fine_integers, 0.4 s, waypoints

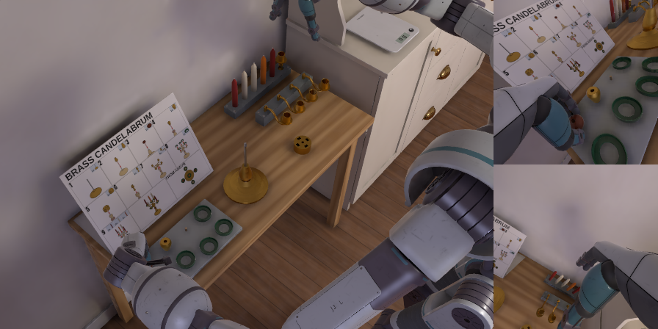R 679 -139 469, 0 0 -100, 100 0 0, 119, tips 21 -14 152, 30 130 154, 6 130 155. L 665 510 20, -4 -10 -99, -87 49 -1, 31, tips 21 -32 153, 30 -84 154, 6 -84 153. Base. Camera -68 888 1485, 41 -45 -79, -75 -67 -1
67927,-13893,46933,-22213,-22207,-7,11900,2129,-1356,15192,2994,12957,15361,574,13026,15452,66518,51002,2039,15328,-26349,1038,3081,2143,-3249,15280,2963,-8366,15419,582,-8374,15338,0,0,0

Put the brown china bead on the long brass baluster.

67988,-13860,46916,-22215,-22204,3,11900,2124,-1353,15192,2996,12954,15362,572,13023,15453,66466,51010,3994,15219,-26265,1062,1619,2220,-4362,15036,2939,-7683,15252,591,-8169,15289,2,-15,-2
